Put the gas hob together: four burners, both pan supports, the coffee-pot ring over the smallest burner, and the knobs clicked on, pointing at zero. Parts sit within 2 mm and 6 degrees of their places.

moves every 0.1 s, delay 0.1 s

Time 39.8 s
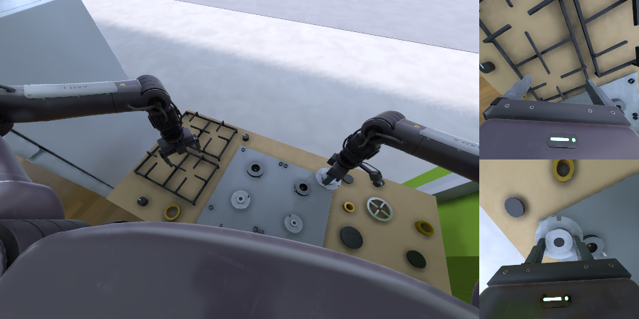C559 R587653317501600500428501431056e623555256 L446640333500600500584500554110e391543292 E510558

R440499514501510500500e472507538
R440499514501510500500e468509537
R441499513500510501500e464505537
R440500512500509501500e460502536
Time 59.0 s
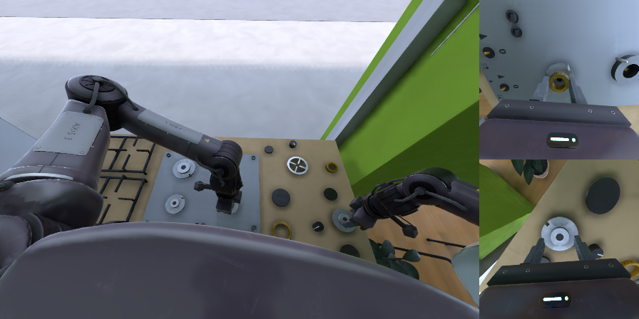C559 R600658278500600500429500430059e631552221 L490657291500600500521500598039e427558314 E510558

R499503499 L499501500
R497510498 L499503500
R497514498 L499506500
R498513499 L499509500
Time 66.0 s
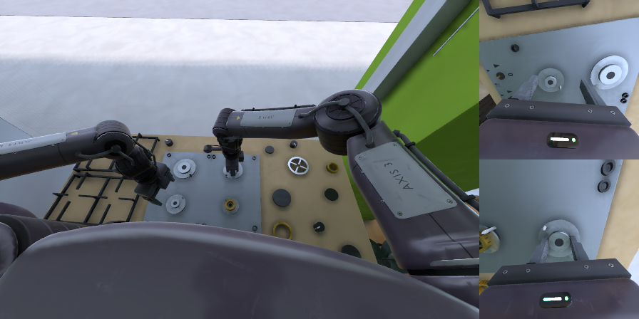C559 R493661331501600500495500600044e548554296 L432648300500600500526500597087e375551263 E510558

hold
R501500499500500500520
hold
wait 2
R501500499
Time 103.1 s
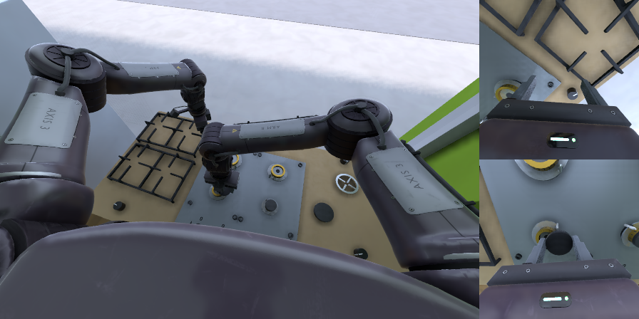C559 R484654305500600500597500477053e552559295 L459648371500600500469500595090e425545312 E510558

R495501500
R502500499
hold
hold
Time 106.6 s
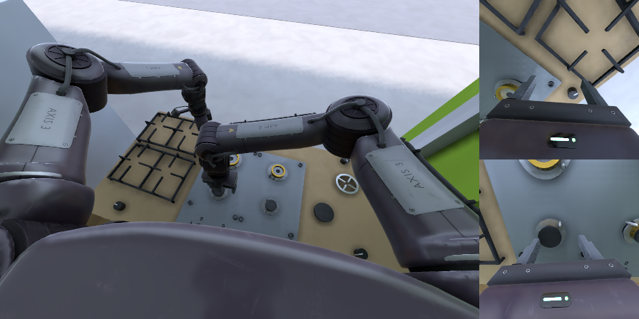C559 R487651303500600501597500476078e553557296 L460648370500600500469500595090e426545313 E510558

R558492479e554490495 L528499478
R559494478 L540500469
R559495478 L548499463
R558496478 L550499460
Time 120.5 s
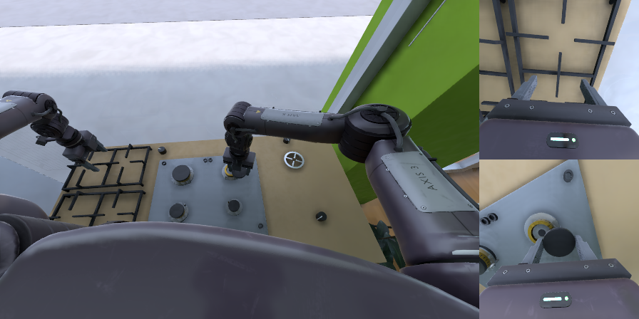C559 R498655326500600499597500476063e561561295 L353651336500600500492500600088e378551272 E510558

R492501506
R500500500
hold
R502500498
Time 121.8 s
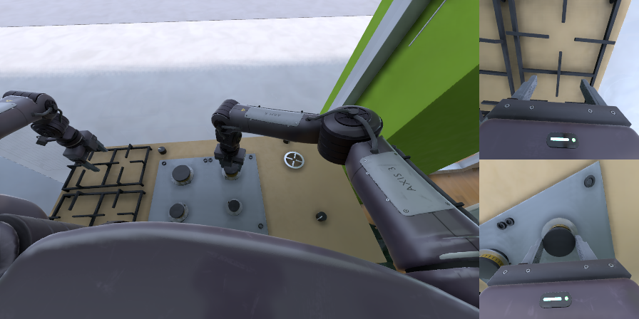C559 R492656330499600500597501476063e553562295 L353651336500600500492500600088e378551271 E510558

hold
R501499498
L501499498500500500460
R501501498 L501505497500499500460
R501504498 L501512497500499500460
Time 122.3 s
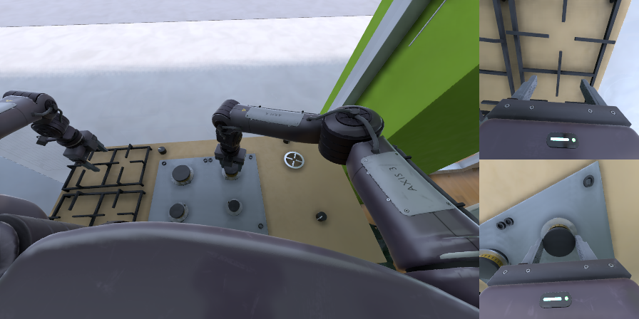C559 R492656330499600500597501476063e553562295 L353651336500600500492500600088e378551271 E510558

R501506498 L501516497
R501507498 L501515498500500501460
R501505499 L501514498500500501463
R501502499 L502511498500500500500
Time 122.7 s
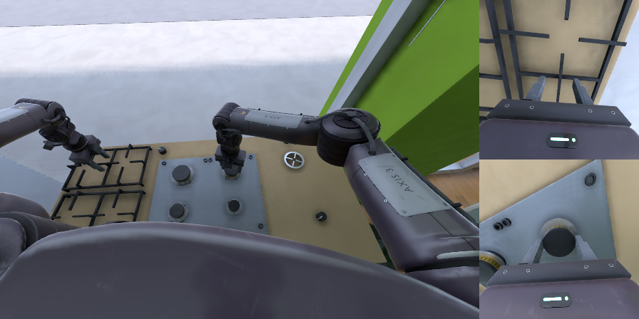C559 R492659330499600500597501476063e553563295 L353658335500600500491500600048e379553273 E510558

L501506498
R501500498
hold
hold
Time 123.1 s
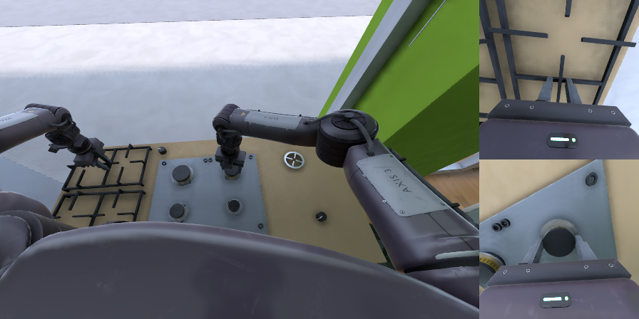C559 R492660330500600500597500476063e552564295 L353661335500600500491500600026e380554275 E510558

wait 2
R501500498500500500540 L501498498500500500475
R501500498500500500540
R501500498500500501540
R501500498500500501540
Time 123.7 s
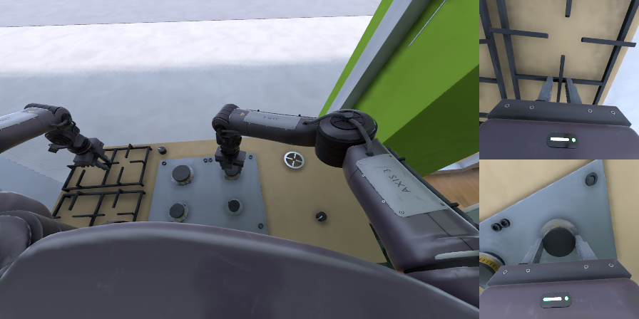C559 R492660330500600500597500476063e552564295 L353661335500600500491500600026e380554275 E510558

R501500498500500500540
R501500499500500500537
L502499498
hold
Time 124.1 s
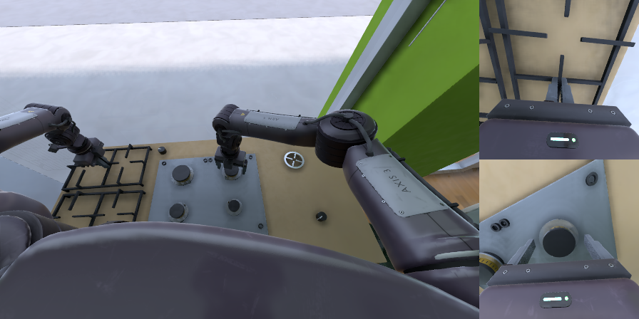C559 R492660330500600500597500476103e552564295 L353661335500600500491500600006e380554275 E510558

hold
hold
R501495498 L501495498
R501487498 L501486498
R509480501e506483503 L502472498
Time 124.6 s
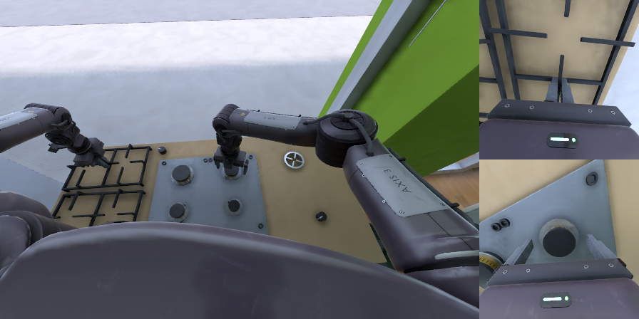C559 R492659330500600500597500476108e552564295 L354661335500600500491500600006e380554274 E510558

R525477504e517476504 L504457499
R541478507500501500500e528474501 L513451496501502500500
R553483510500503500500e533474498 L529458494501505500500
R558489511500503500500 L542474492500508500500
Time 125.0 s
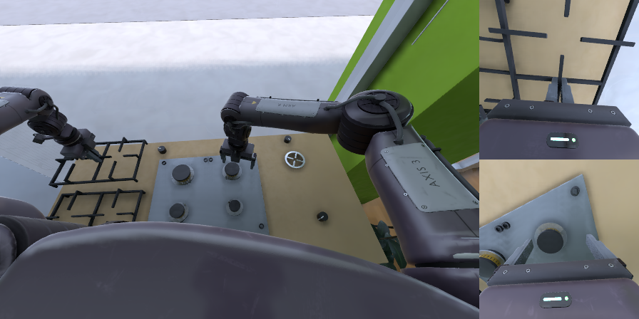C559 R502649332500600500597500475108e563553296 L356645335499600500493500600006e377550267 E510558

R558493513500502500500 L548488491500510499500
R559496513500503500500 L550495490500512499500
R558496512500503500500 L550497490500515499500
R558497512500502500500 L551497489500518499500
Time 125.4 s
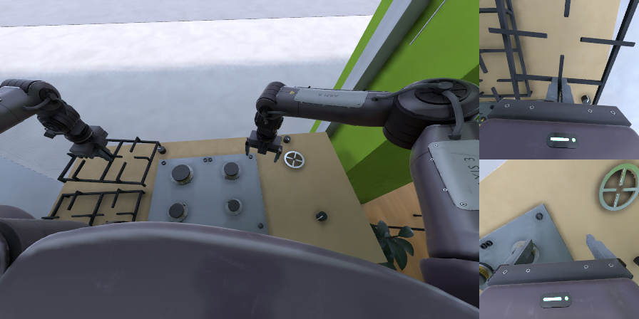C559 R527646338500600500596500471108e579547293 L374640331499600500507500600006e374550260 E510558

R558498513500503500500 L551496488500518499500
R555500511 L551496489500518500500
R548502509500502500500 L551496490500518500500
R537503508 L550496490500518499500
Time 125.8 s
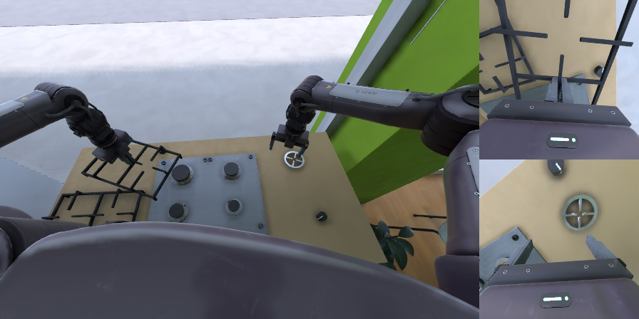C559 R551646344499600500595501467108e591546288 L397640327499600500535500594006e374550260 E510558

R525504505 L550496490500518499500
R515503502 L550496490500518500500
R507501499 L550496489500518500500
L551496489500518499500
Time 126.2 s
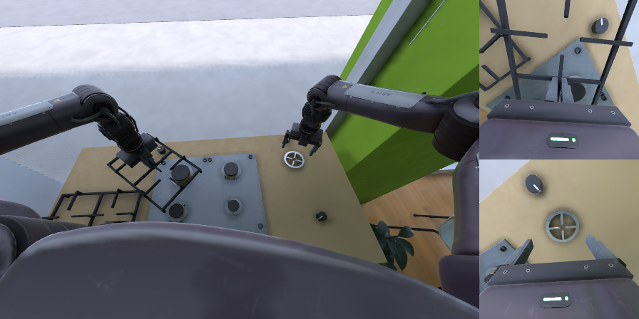C559 R563648347499600500594501466108e594547286 L418640323499600501559500580006e376550267 E510558

L551496489500518499500
Re497501502 L550496490500518500500e522488538
L550496490500519500500e527485540
L550496490500519500500e529491538
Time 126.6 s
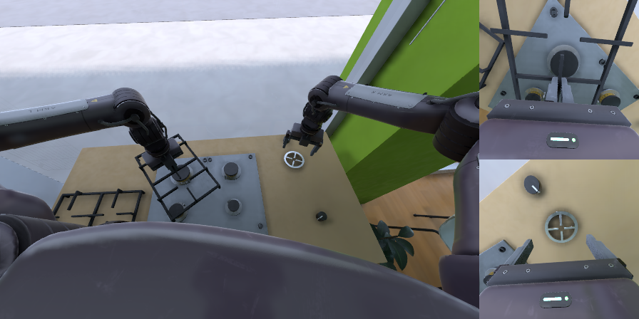C559 R563648347499600500594501466108e595547286 L441640319500600500580500561006e383548281 E510558

L550496489500518500500e531497536
L550495489500517500500e536496536
L550496489500517500500e539497534
Re497503501 L550497489500516499500e543499531
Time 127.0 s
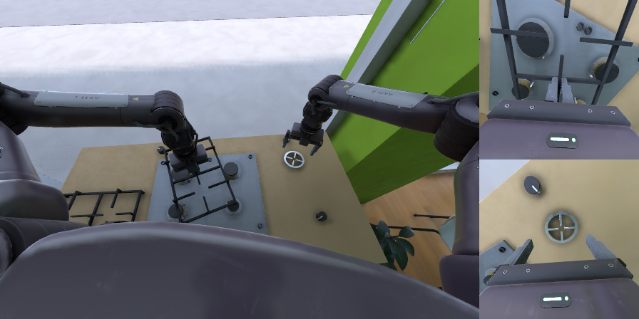C559 R563648347499600500594500466108e594547286 L465640314499600500595501532006e401545300 E510558

L551496489500513499500e547493528
L548501490500511500500e550491525
Re496502501 L541513492500509500500e547502520
Re498502502 L531522493500506499500e536513513
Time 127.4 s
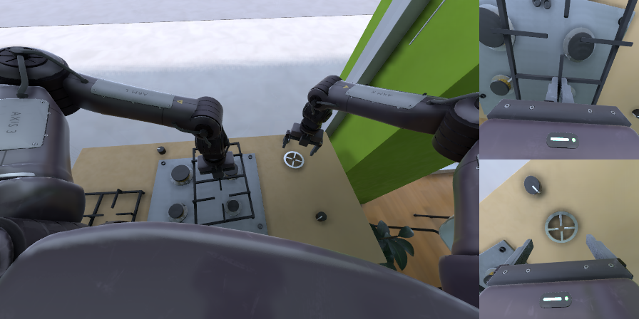C559 R563648347499600500594501466108e594547286 L484641311500600500599500515006e417543310 E510558

R499499499 L515527496500503499500e519521507
L502524498500501500500
L498511499
hold
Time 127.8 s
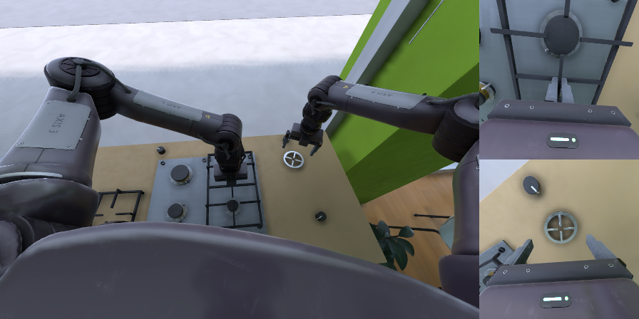C559 R563648347499600500594501466108e594547286 L492653309500600500600500508006e427550313 E510558

L499497498
hold
L500497499
hold
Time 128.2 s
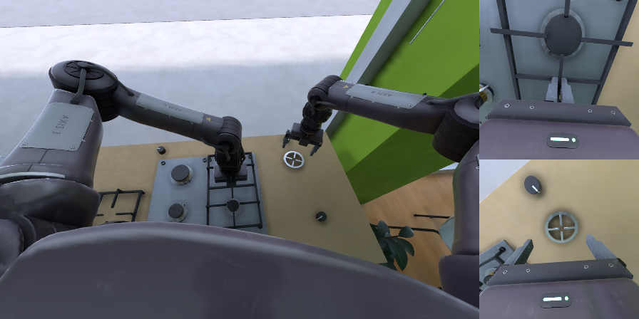C559 R563648347499600500594501466108e594547286 L492654309500600500600500509006e427551313 E510558

hold
hold
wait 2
R499499498 L498497499
R498499498
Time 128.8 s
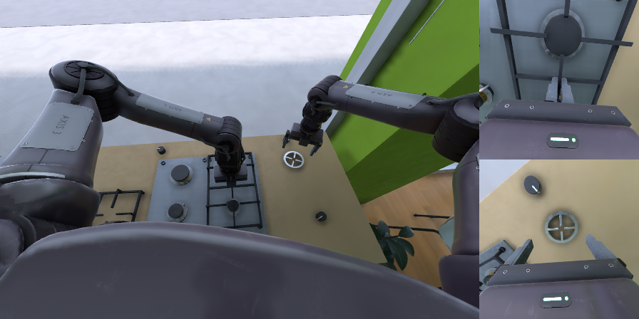C559 R563648347499600500594501466108e594547286 L492654309500600500600500509006e427551313 E510558

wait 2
L500496499
hold
L500497499
L500499499
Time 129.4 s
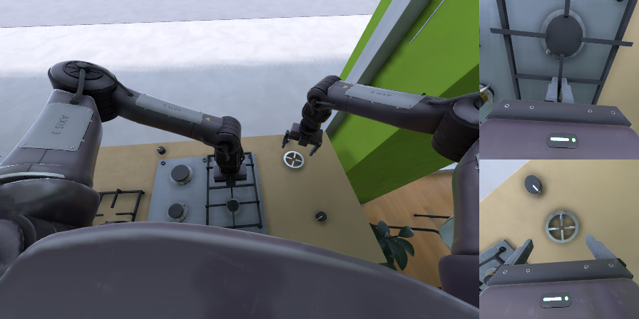C559 R562648347499600500594501466108e594547286 L492654309500600500600500509006e427551313 E510558

L500503499
L500505499
L500503499
L500500499
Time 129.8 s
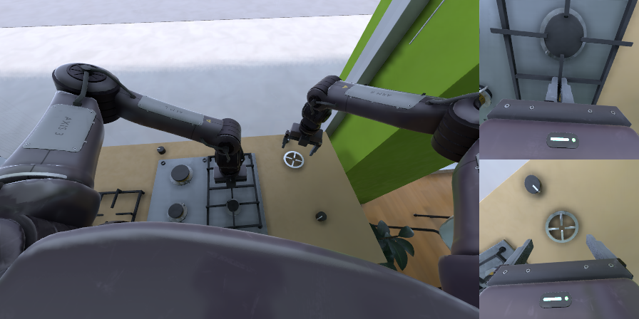C559 R562648347499600500594501466108e594547286 L492657309500600500600500509006e427553313 E510558

hold
hold
L499500499500500500520
hold
hold
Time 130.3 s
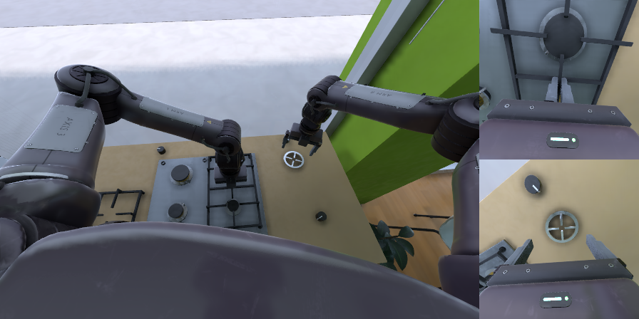C559 R562648347499600500594501466108e594547286 L492657310500600500600500509006e427553313 E510558

hold
hold
hold
R500502498 L500495498
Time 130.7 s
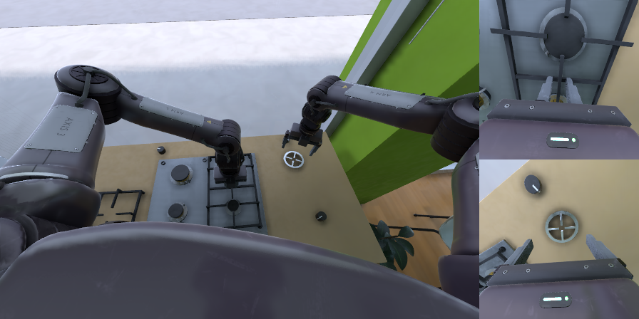C559 R562648347499600500594501466108e594548286 L492658310500600500600500509026e427553313 E510558

R502509498 L500486498
R503517498 L493477498500499500500
R503523498 L480471495500496500500
R503523498 L464474491500492500500
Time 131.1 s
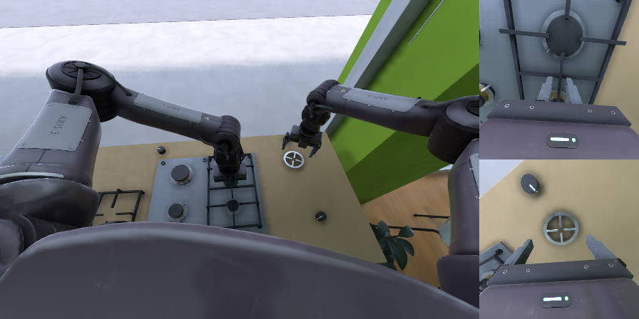C559 R563652347499600500594501466108e593550286 L491652310500600500600500509026e425550313 E510558

R501517498 L449487488500488500500
R500510498 L439497486500484500500
R499504498 L436500485500480500500e442500459
L437499485500477501500e445500451
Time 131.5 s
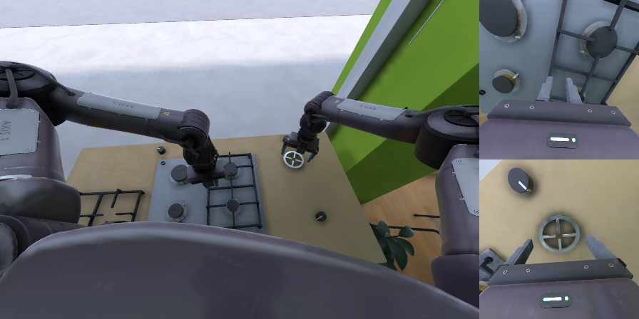C559 R564660347499600500594501466108e592555287 L470645305500600500596500527026e403547302 E510558

L439499485500476501500e449504442
L439500485500476500500e453506431
L438500485500476500500
L438499485500476501500
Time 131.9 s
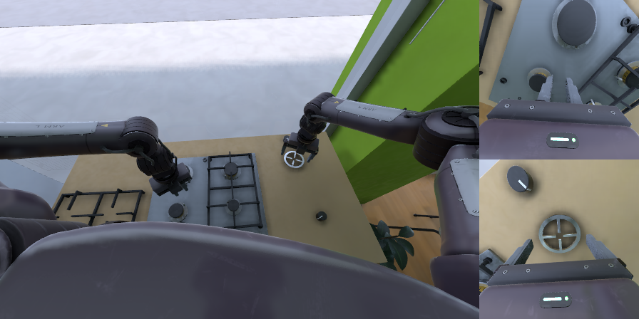C559 R564661347499600500594500466108e592555287 L443645299500600500581500559026e379548275 E510558

L439500485500476501500
L439500485500476500500e494501431
L438500484500476500500e501490441
L437500485500476501500e505487453
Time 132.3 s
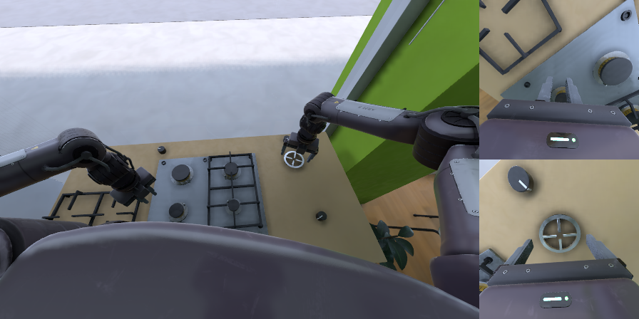C559 R565661347499600500594501466108e593555288 L416646293501600500554499584026e371553240 E510558

L438501486500476501500e507493461
L438501486500477501500e507498469
L439502486500479501500e506499478
L443503486500482501500e504500487
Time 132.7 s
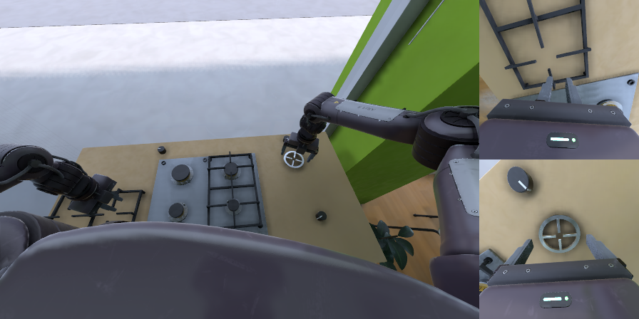C559 R565661347499600500594501466108e592555288 L388646287500600500520500598026e374549220 E510558

L450504487500486500500
L460505490500490500500
L472506492500494501500
L485504495500497501500
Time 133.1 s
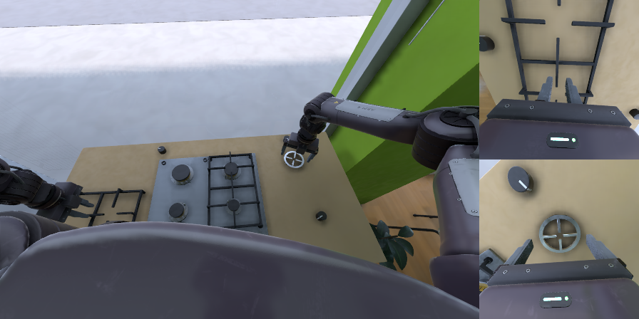C559 R565661347499600500594500466108e592555288 L365649282500600500498500600026e376549216 E510558

L495501498
hold
L501499499
hold
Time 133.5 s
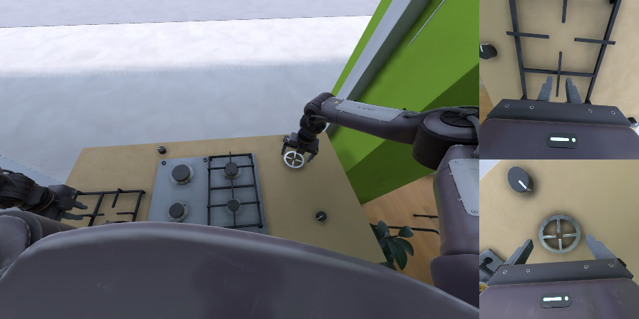C559 R565661347499600500594501466108e592555288 L361650281500600500495500600026e375548216 E510558

hold
hold
R501500500 L502499499
hold
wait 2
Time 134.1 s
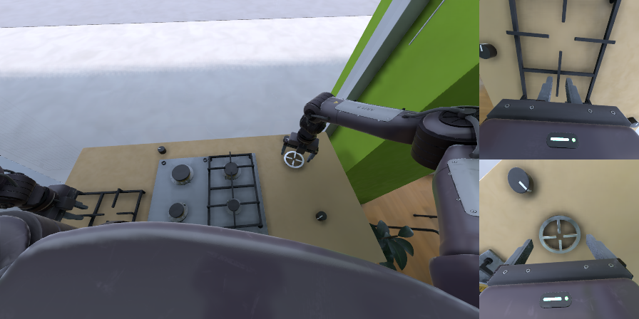C559 R565661348499600500594500466108e592555288 L361650281500600500495500600026e375548216 E510558

L501507498501499500500
L502514498
L501516499e497506508
R501499499 L501516499e498507508
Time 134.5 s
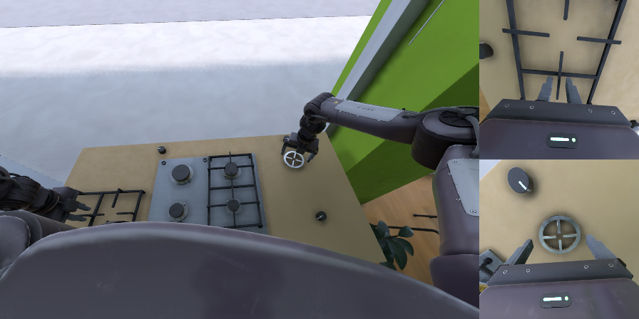C559 R565661348499600500594501466108e592555288 L361654281500600500494500600026e375549217 E510558

L501514499
L500511499
L501506499
hold
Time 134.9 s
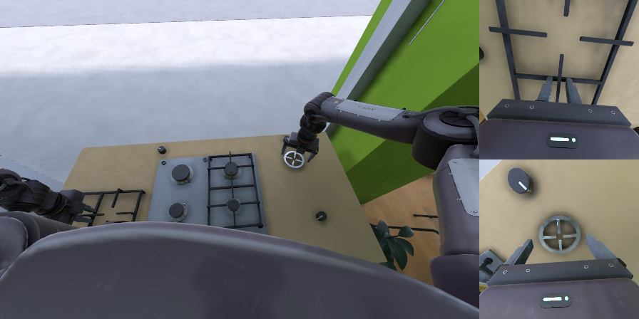C559 R565661348499600500594500466108e592555288 L361660281500600500494500600026e374550219 E510558

hold
hold
L500499499500500500474
hold
hold
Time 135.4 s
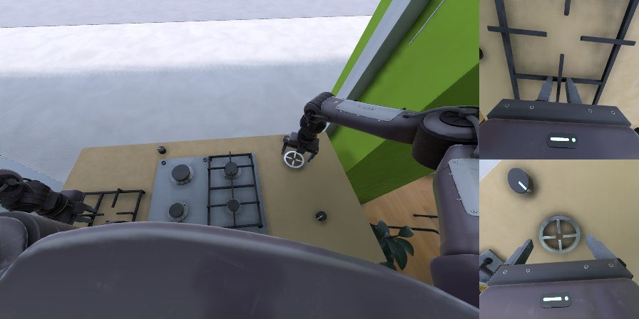C559 R565661348499600500594501466108e592555288 L361660281500600500494500600026e374550219 E510558

hold
hold
hold
hold
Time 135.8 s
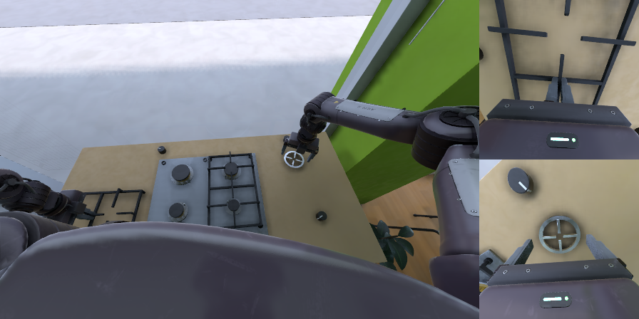C559 R565661348499600500594500466108e592555288 L361661281500600500494500600006e374550219 E510558

hold
L502494499
L502485499
L511475503500504500500
L528470507500510500500
L542468512501517500500e500500500
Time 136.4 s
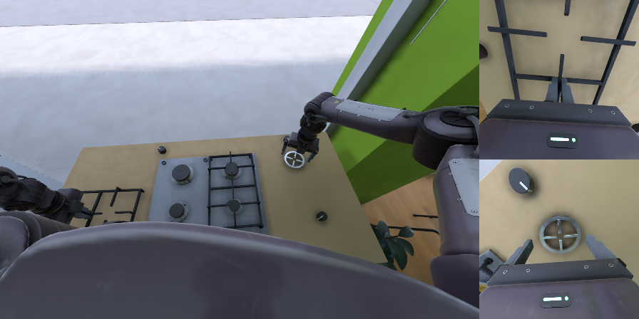C559 R565661347500600500594500466108e593555287 L364656281500600500497500600006e376549217 E510558

L549474514501524500500e499501507
L550482515500529500500e495500517
L551488514500532499500e493502525
L551489516500532499500e493502530
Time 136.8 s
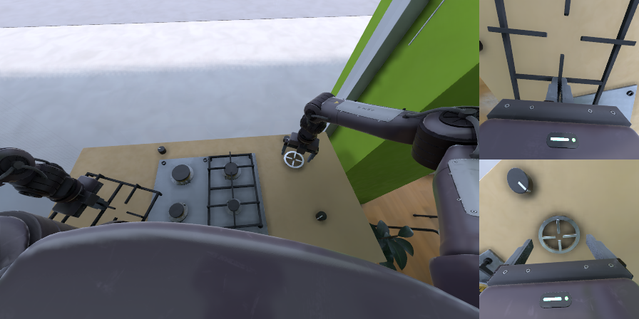C559 R565661348499600500594501466108e592555288 L383646287499600500531500595006e374549220 E510558

L552491515500532499500e493502537
L552492515500532500500e494503542
L552494515501532500500
L552495515501533499500
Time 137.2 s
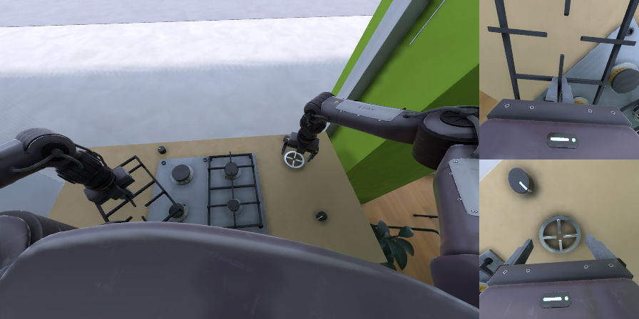C559 R565661347500600500594500466108e593555287 L406644294500600500574501567006e372549235 E510558

L552497515500533499500
L551500515500529500500
L551504514500523500500
L540512511500515500500
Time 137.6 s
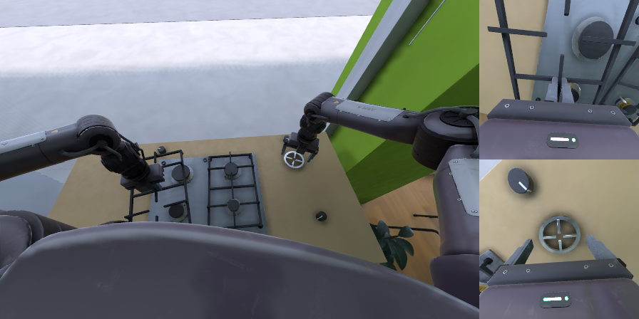C559 R565661347500600500594500466108e592555287 L428644302500600500597500523006e373551259 E510558

L521522505501507500500
L506521499
L500509497
L499500498
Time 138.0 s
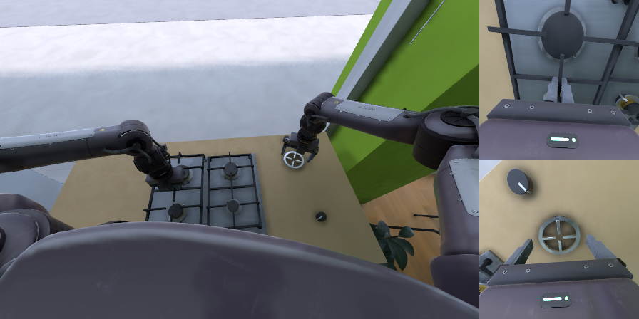C559 R564661347499600500594501466108e592555287 L439653305500600500600500508006e378555273 E510558

L500497499500500500500
R502500499500501500500
hold
hold
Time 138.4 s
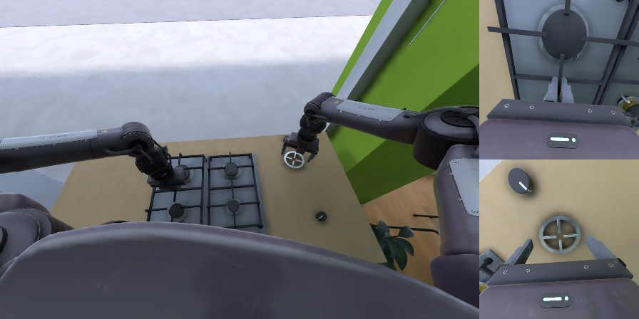C559 R565661347500600500594500466108e592555287 L439654305500600500600500509006e379555274 E510558

hold
hold
hold
R501507497 L501500498
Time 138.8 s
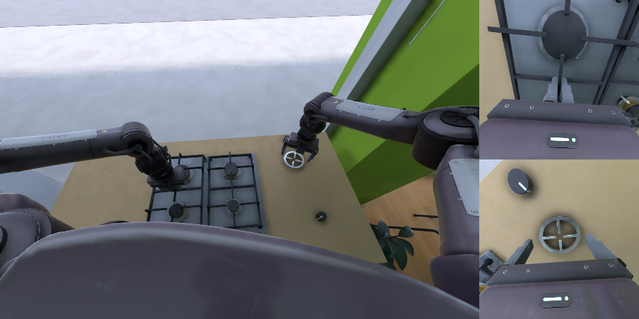C559 R565661347500600500594500466108e592555287 L439654305500600500600500509006e379555274 E510558

R502514497 L501504498
R501517497 L501506498
R501514498 L500506498
R501508498 L500503498
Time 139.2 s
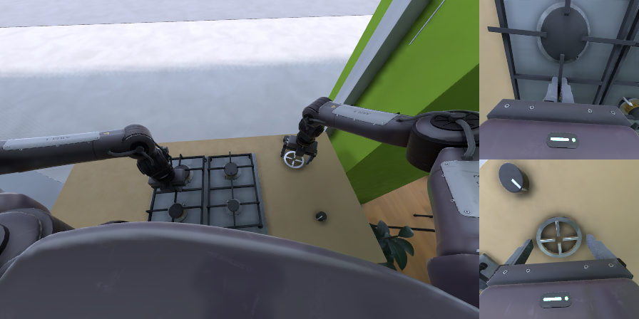C559 R565667347500600500594500465108e591559287 L439658305500600500600500509006e379556275 E510558

L501499499
hold
hold
hold
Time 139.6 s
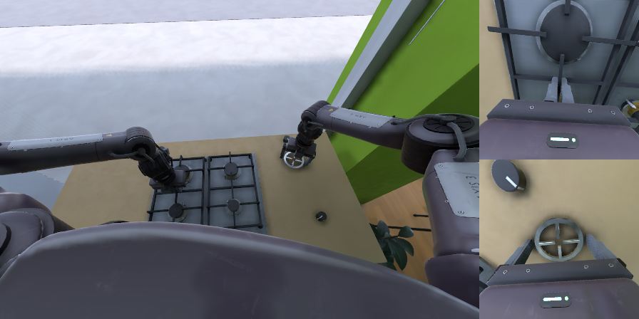C559 R565668347500600500594500465108e590560288 L439659305500600500600500509006e379556275 E510558

R500499499501500500480 L501501499500500500540
L501501499500500500540
R501499498500500500500 L501501498500500500540
L501501498500500500540
L501501499500500500540
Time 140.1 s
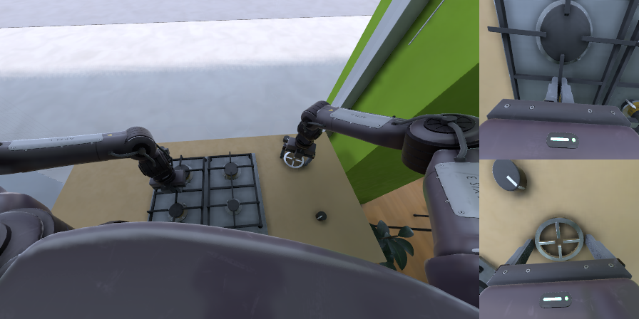C559 R565668347500600501594500465099e590560288 L439659305500600500600500509008e379556276 E510558

R501499499
hold
hold
R501495498 L500494498
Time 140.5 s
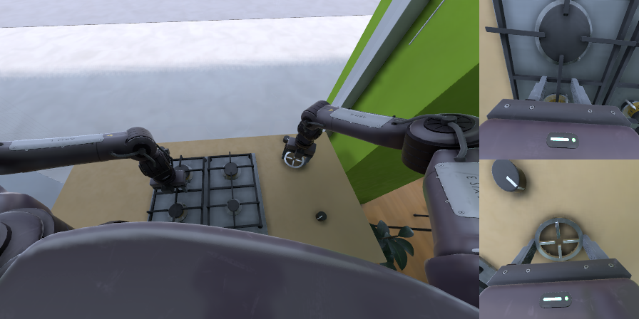C559 R565668347500600500594500466091e590559288 L439659305500600500600500509048e379557275 E510558

R500487498 L500485498
R494478494 L498475503
R484472484500501500500 L494466510
R473472476500503500500e507485498 L486471523
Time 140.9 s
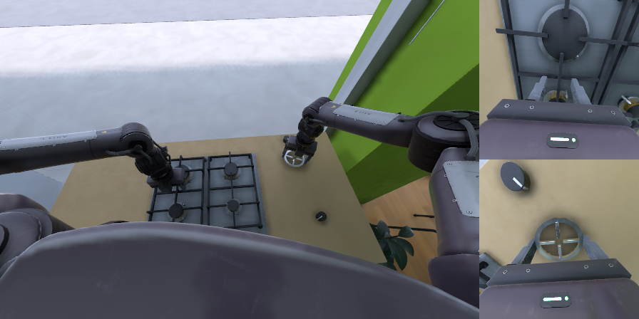C559 R563663346500600500594500466091e592557287 L438653306500600500600500509048e378555273 E510558

R464477469500505500500e503487499 L476486539500499500500e502493506
R458482465500506500500 L469497550
R456485464500507500500 L468500553500498500500
R456489463499507500500 L468500552
